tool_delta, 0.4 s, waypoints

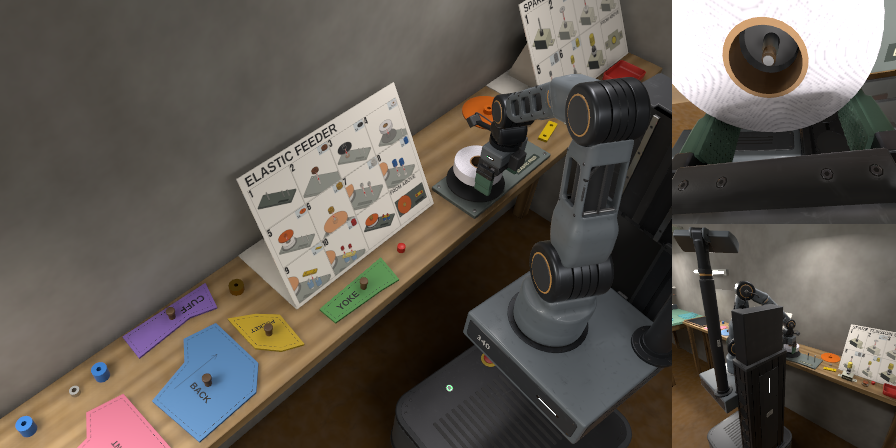R 364 1033 1044, 0 100 -1, 72 1 69, 89. Base. Camera 1906, 0 75 66, 100 0 0

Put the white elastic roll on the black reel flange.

R500500503500500500490 B500500500
